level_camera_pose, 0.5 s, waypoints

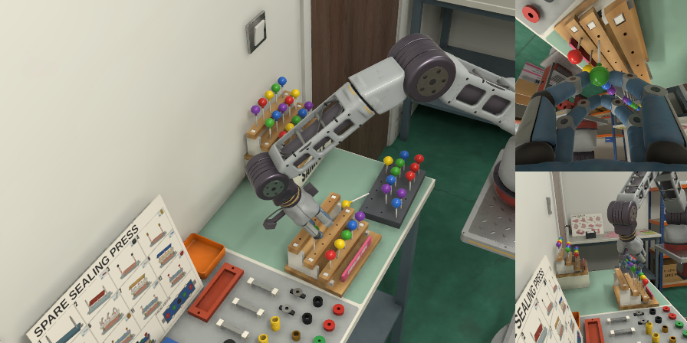R 70 1177 1081, 45 86 23, -44 -1 90, 19, tips 19 -19 146, 18 16 146, -18 4 146, -18 -6 146. Base. Camera 1350, -4 68 73, 100 7 0
R518794520545586523456499590019t500500500i500500500m500500500r500500500 B500500500

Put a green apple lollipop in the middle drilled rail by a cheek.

R517796520545586523456499590005t500508497i500487495m500486493r500515493
